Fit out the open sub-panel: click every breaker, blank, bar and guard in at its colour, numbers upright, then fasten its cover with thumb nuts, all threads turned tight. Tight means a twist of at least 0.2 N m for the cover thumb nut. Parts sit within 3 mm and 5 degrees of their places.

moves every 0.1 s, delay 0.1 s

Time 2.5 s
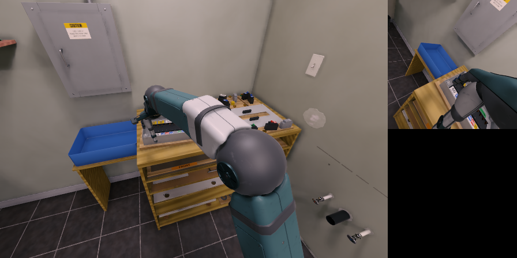C537 R452604386500600500443500582096t515488623i521606624m504606625e522544292 E500536

hold
Rm500498500
Ri498500500m500481499
Ri496500500m500456485
Ri495500500m501444462
Ri496500500m502456455
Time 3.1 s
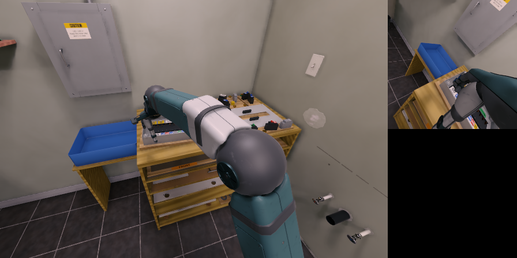C537 R452604386500600500443500582087t515488623i519605624m504575619e522544292 E500536

Rm502480467
Rm501495485
Rm501498493
Rm500499495
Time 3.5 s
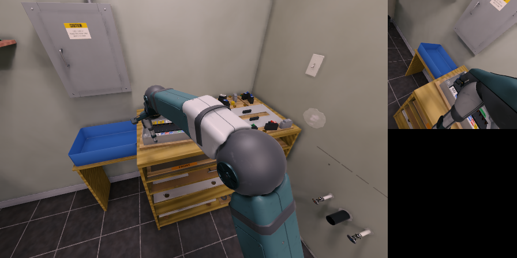C537 R452604386500600500443500582072t515488623i516605624m506544579e522544292 E500536

R505500499500501500500
R513500499500502500500
R529499497500504500500
R546499495500507500500
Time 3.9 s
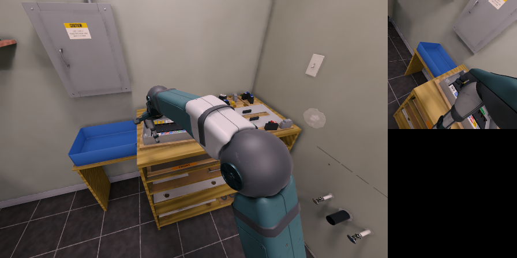C537 R456604386500600500444500583071t515488623i516605624m506543574e523544291 E500536

R559500494500509500500
R566500494500511500500
R569500494499512500500
R571499494499513499500
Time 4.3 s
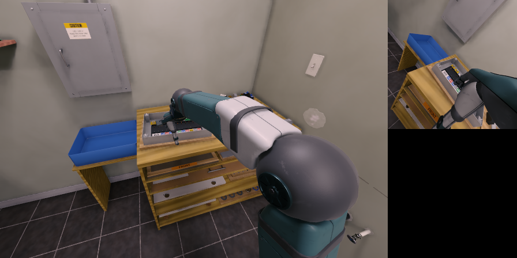C537 R480604383499600500457499590071t515488623i516605624m506543574e533539281 E500536

R572500494500513499500
R572500494500514499500
R572500494500515499500
R573500494499515499500
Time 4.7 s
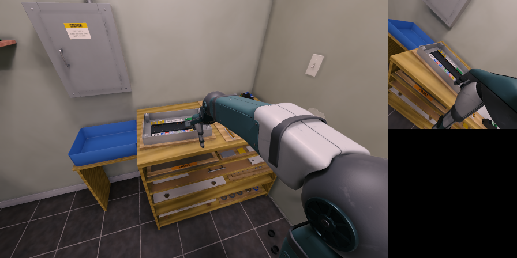C537 R505604381499600500473499596071t515488623i516605624m506543574e541536270 E500536

R574500494499516499500
R574500494500517499500
R574500494500517499500
R574500493499517499500
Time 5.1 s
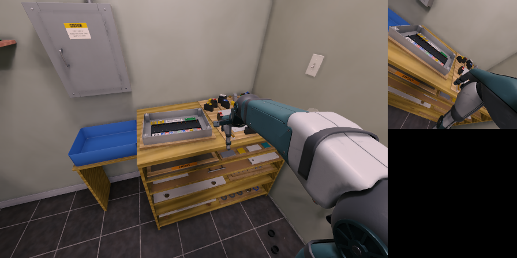C537 R533604378499600500496500600071t515488623i516605624m506543574e543535262 E500536

R571499493499517499500
R567499494500516499500
R555500495500512499500
R540500496500508499500
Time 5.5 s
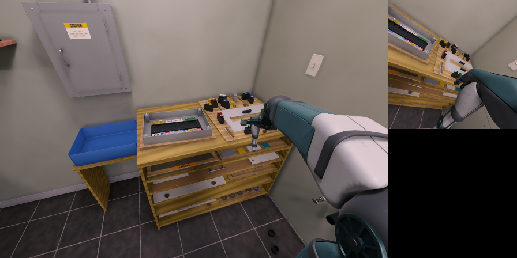C537 R564604375499600500522500598071t515488623i516605624m506543574e544535261 E500536

R523499498500505499500
R511499499
hold
hold
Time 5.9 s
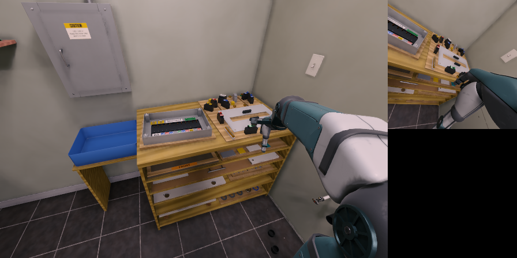C537 R572604374500600500528500596071t515488623i516605624m506543574e544535262 E500536

hold
hold
B501500498
B510500489
B524499472
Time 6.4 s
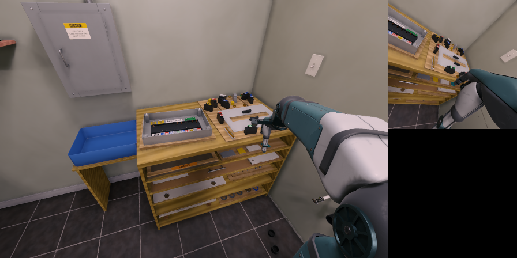C537 R572604374500600500527500596071t515488623i516605624m506543574e544535262 E500536

R501502502 B539498453
B549497442
R501500501 B554497438
B551497440
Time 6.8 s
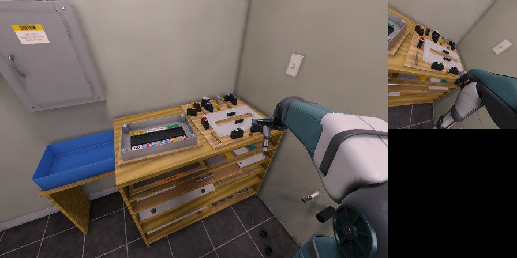C537 R572604374500600500528500596071t515488623i516605624m506543574e544535262 E500536

R501500500 B544498449
B531499464
R500499498 B515500483
R499499498 B508500494
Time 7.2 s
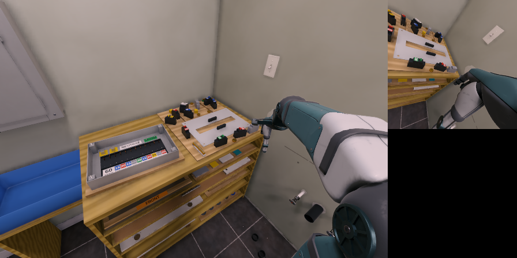C537 R572604374500600500528500596071t515488623i516605624m506543574e544535260 E500536

B513500497
B526500493
R500502503 B539499489
B549499486
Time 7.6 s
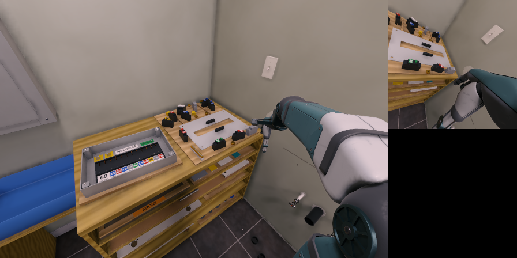C537 R572604374500600500527500596071t515488623i516605624m506543574e544535260 E500536

B557499485
B562499484
R500500501 B566499482
B567499482
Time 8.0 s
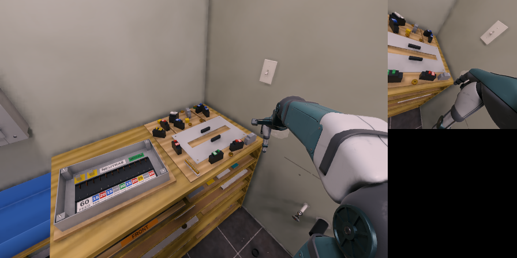C537 R572604374500600500527500596071t515488623i516605624m506543574e544535258 E500536

B565499482
B561499483
B554499485
B545499488
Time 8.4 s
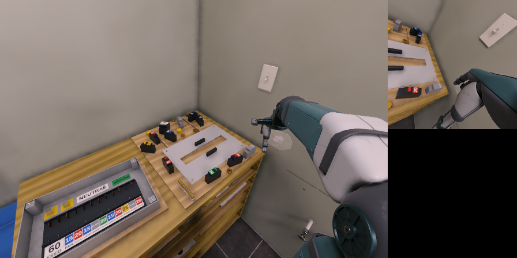C537 R572604374500600500527500596071t515488623i516605624m506543574e544535259 E500536

B535499491
B523500495
B511500498
hold
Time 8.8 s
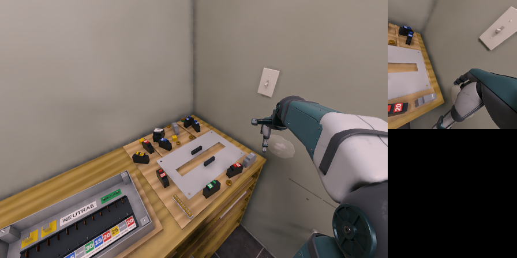C537 R572604374500600500527500596071t515488623i516605624m506543574e544535261 E500536

hold
hold
hold
B500500500 E506503
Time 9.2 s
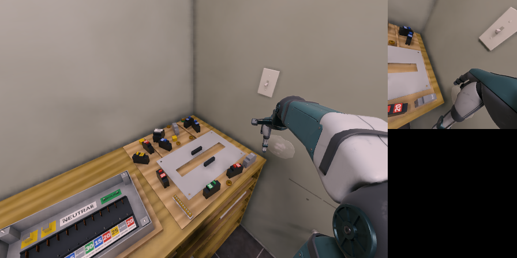C537 R572604374500600500527500596071t515488623i516605624m506543574e544535262 E500536

E527515
E557532
E586548
E599555
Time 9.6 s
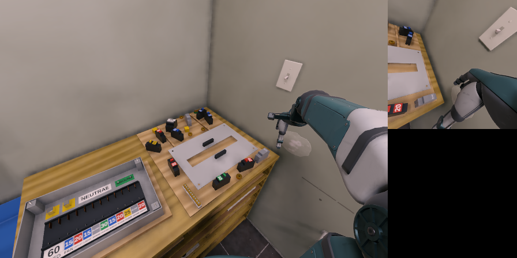C541 R590602364500600500540500592071t515488623i516605624m506543574e548534256 E507541

E590549
E561533
hold
hold
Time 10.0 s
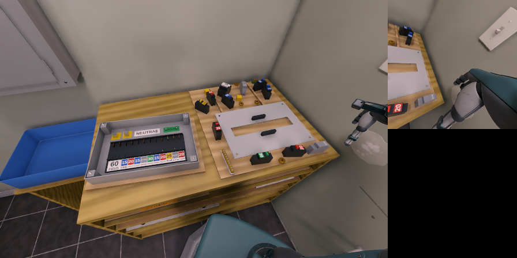C551 R629599330500600500568500574071t515488623i516605624m506543574e554530242 E526551

hold
hold
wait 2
R498502508500498499500t500504501i500492501
R496504519500495498500t500512501i500490501
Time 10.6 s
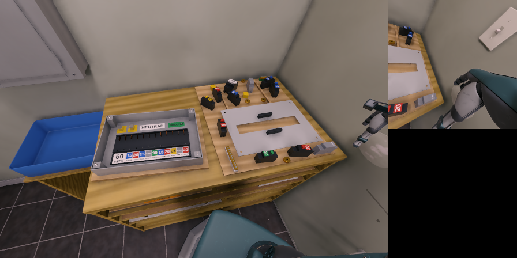C553 R633599325500600500571500571071t515488623i516605624m506543574e554530240 E529553

R493509536500490497500t500511501
R490512550501487495500t500506500i500494500
R487515561502485494500t500502500i500497500
R485516566502484494500t500509501i500489501m500500499
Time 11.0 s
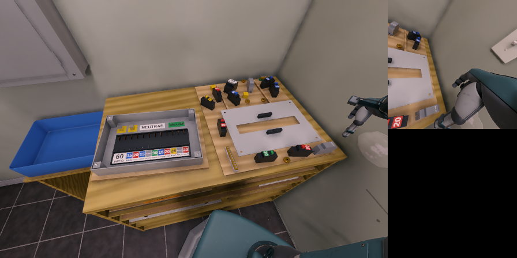C553 R631602338504600501561497579055t515499624i516595625m506543574e559530246 E529553

R484517568502484494500t500503500i500499500m500501500
R484517569502485493500
R484516569503486493500
R484516568503487493500
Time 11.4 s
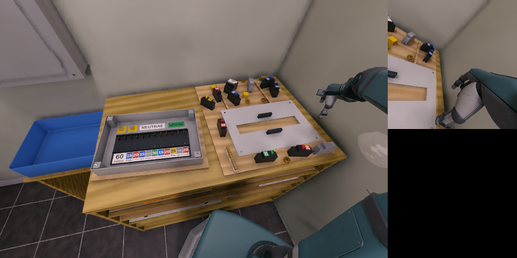C553 R625609366513599504541491591049t515503625i516590625m506544574e567535263 E529553

R484517568504487493500
R484517568504488493500
R485516568504489494500
R485516567504489494500
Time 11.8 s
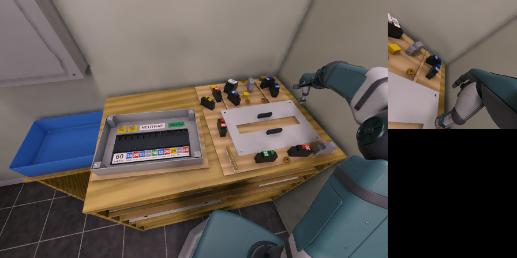C553 R621615390520598510524485596051t515502624i516592625m506544574e572544282 E529553

R486516564504490494500
R487515558503491494500
R490511543503494495500
R493506527503496497500
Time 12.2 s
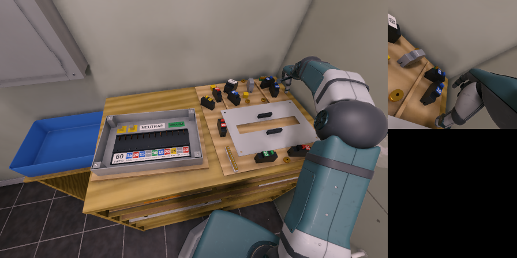C553 R615622420527595518506480598051t515502624i516592625m506544574e574560301 E529553

R496501513
hold
hold
R500500500
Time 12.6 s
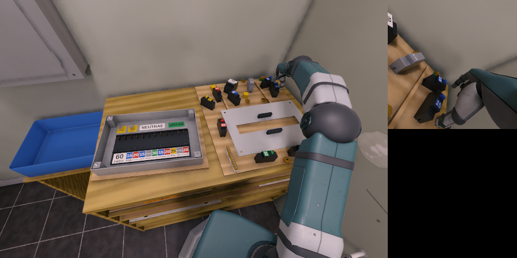C553 R613624428528594521502478597051t515502624i516592625m506544574e574566305 E529553

R500500500500499499500t500506500i500493500
R500501501497497497500
R500501503494494495500i500493500
R500503505490490492500t500505500i500496500
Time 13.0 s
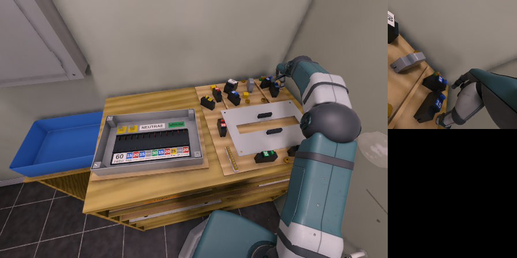C553 R613624428530593520500479598045t515505624i516587625m506544574e574567306 E529553

R500504506487486489500t500511500i500488500m500500499
R499503505488487490500t500503500i500499500m500499500
R500502503492491494500
R500501501496496497500
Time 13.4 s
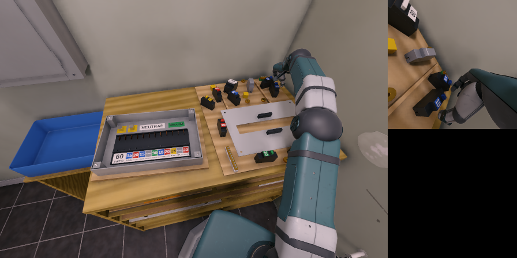C553 R613625430540591511482496598033t515513624i516578625m506544574e575577312 E529553

hold
hold
hold
R500507501
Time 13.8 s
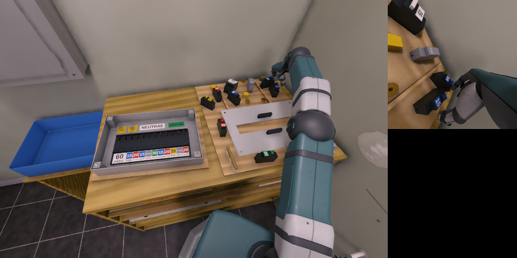C553 R613625430542590509478500598037t515511624i516583625m506543574e575580313 E529553

R500514501501499499500
R500516500
R500512499500500500500
R500508500
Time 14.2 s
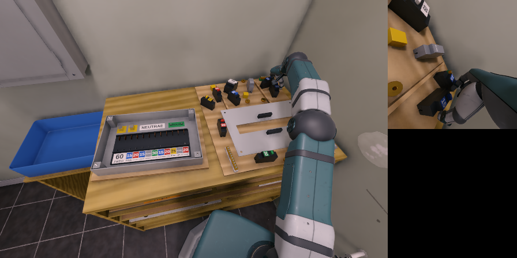C553 R613630430542590510477500597037t515511624i516583625m506543574e575579313 E529553

hold
hold
Rt500504500i500494500
hold
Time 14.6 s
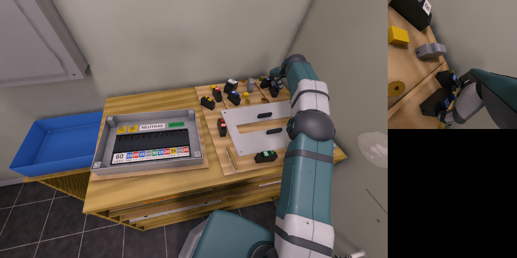C553 R613632431542590510478500597037t515511624i516583625m506543574e575580313 E529553

hold
Rt500503500i499496500
Rt500504500i499496500
Ri500496500
Rt500499500i500500501
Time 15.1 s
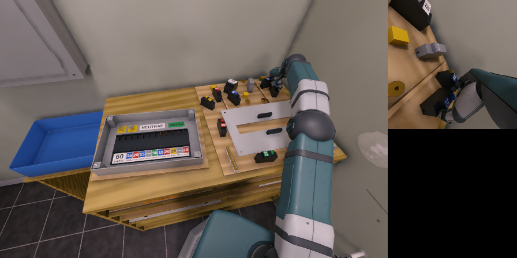C553 R613632430542590510478500597030t515515624i515576625m506543574e575580313 E529553

Rt501504500i501496500m500500499
Rt501508499i501492499m500500497
Rt501511499i501490498
Rm500500497
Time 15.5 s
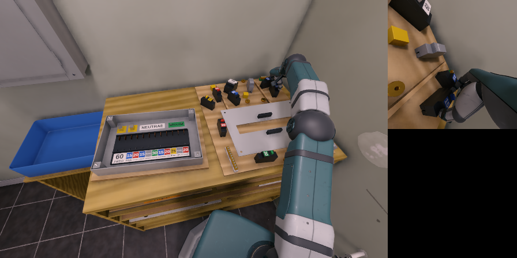C553 R613632431542590510478500597028t515516624i515575625m506543573e575580313 E529553

Rt501511498i501489498m500500497
Rm500500497
Rm500500497
Rt500511499m500500497
R500499500
R500493500m500500497
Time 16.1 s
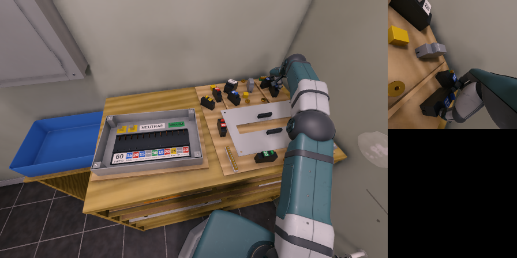C553 R613632430542590510478500597027t515517624i515574625m506543568e575580313 E529553

R500486500
R500481500
R500482499m500501498
R500488499
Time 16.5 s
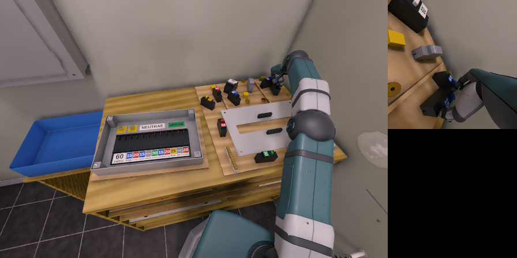C553 R613627431542590510478500597027t515517624i515574625m506543565e575580313 E529553

hold
hold
hold
R498492498
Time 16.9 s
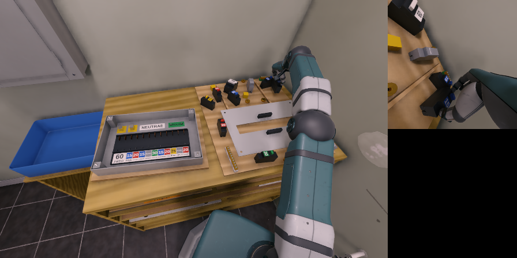C553 R613624430542590510478500597028t515517624i515574625m506544563e575580313 E529553

R495484494
R483472488500498500500
R470466484500496500500
R454470482500494500500
